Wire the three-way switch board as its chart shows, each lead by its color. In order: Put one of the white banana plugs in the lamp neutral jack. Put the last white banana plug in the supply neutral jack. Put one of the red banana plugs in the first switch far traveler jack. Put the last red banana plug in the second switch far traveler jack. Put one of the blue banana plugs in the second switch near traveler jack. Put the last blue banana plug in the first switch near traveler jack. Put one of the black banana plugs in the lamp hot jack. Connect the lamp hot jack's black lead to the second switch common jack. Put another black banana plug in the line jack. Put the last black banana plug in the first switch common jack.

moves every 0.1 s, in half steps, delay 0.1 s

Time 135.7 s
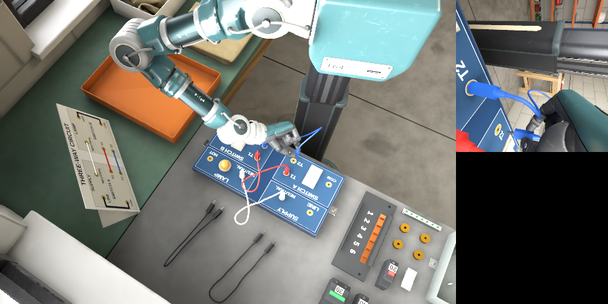C565 R537760368562564454559502581000t516537624i516560625m507545562r490543556l478542551e440675398

R498502500506500495500
R496504496511500489500
R493506493513500485500
R494506496511498487500
R498510498507500491500
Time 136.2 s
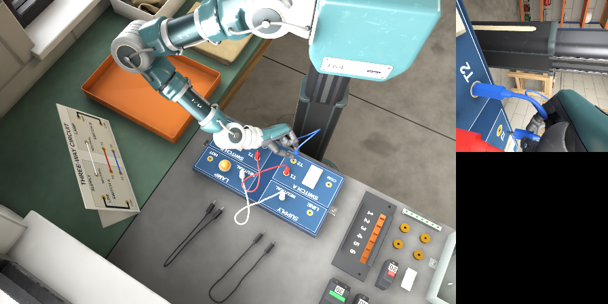C565 R535760368566562458559491580000t516537624i516560625m507545562r490543556l478542551e440676398

R502512498
R502510500
R502504500
hold
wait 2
R502504500
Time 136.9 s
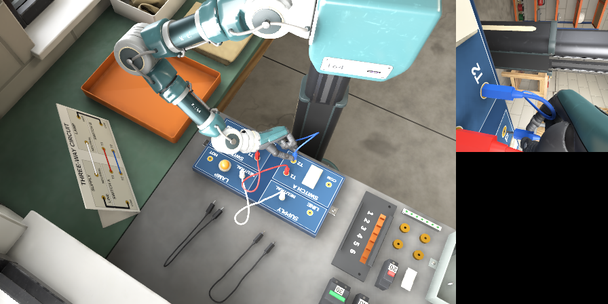C565 R535762367568561459559488580000t516537624i516560625m507545562r490543556l478542551e442678398

R500510500
R502512500
R502510500
R502510498
R498512498t501514495i502486495m500500501
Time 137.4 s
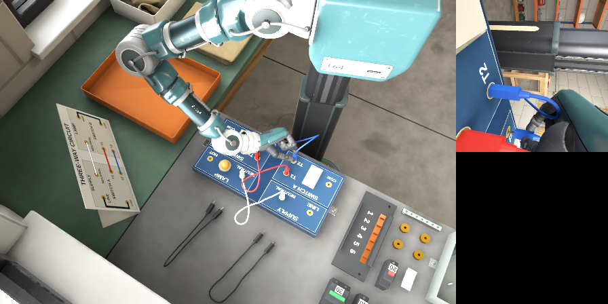C565 R535764367568561459559488580000t516537624i516560625m507545562r490543556l478542551e442680398

R498514496t502517494i503483494
R498514498t503520492i503480492
R498516498t505522491i504477491
R498516498t505525489i505474488
R498518496t506527487i506471486
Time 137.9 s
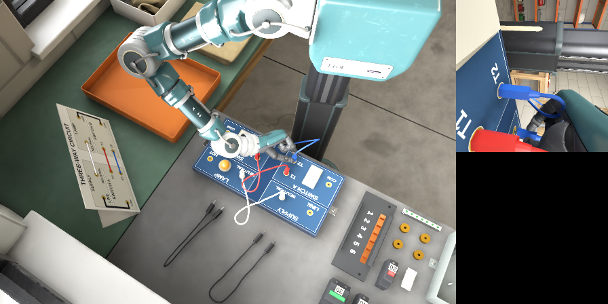C565 R535767367569561459558488580000t512539623i515561625m507545563r490543556l478542551e443681398

R498518496
R499516494
Rt508525488
hold
hold
